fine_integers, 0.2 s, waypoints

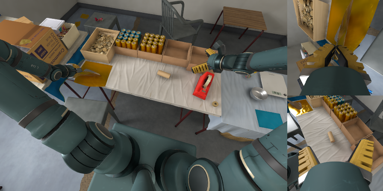R 576 -135 283, 45 69 -57, 89 -41 22, 87. L 428 559 150, 67 11 -73, -72 -12 -68, 0. Camera 72 17 742, 45 13 -88, 28 -96 0
57580,-13460,28316,-20410,-14784,-12424,8701,42762,55901,15007,-19061,16171,-6355,0

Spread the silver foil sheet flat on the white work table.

57580,-13412,28352,-20412,-14790,-12424,8699,44018,55931,17707,-19495,16692,-5888,3
